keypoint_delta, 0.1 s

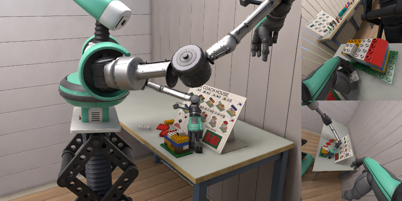R 361 140 946, 0 100 1, 7 -1 100, 77, tips 15 1 124, 24 93 125, 6 92 125, -10 40 66, -22 39 59. L 200 644 1331, 0 100 0, 14 0 99, 26, tips 15 -26 124, 24 -67 126, 6 -67 125, -10 -40 64, -21 -39 58. Base. Camera 1426, 0 30 96, 100 1 0

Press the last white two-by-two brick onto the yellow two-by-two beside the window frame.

R500500500500500496500500505t500500500i500501500m500500500r500500500l501500499 L500500500497500485502500516t505462483i497521492m499519492r500500497l501499497 B500500500
